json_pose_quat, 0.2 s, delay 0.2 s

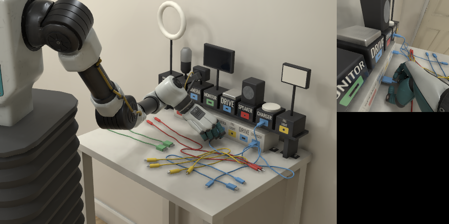R 514 -448 11, 40 -26 -88, -54 -84 0, 12, tips 18 28 107, 17 66 108, 6 43 73, -10 41 64, -22 40 58. Base. Camera -1067 -713 809, 88 24 -41, 26 -96 1
{"arm": {"position": [0.514, -0.448, 0.011], "rotation": [0.070, 0.930, -0.271, 0.236], "gripper": 0.012, "thumb": [0.018, 0.028, 0.107], "index": [0.017, 0.066, 0.108], "middle": [0.006, 0.043, 0.073], "ring": [-0.010, 0.041, 0.064], "little": [-0.022, 0.040, 0.058]}, "base": [0.000, 0.000, 0.000]}

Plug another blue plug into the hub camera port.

{"arm": {"position": [0.510, -0.450, 0.011], "rotation": [0.068, 0.934, -0.253, 0.242], "gripper": 0.004, "thumb": [0.018, 0.033, 0.107], "index": [0.018, 0.057, 0.108], "ring": [-0.010, 0.041, 0.066], "little": [-0.021, 0.039, 0.059]}}
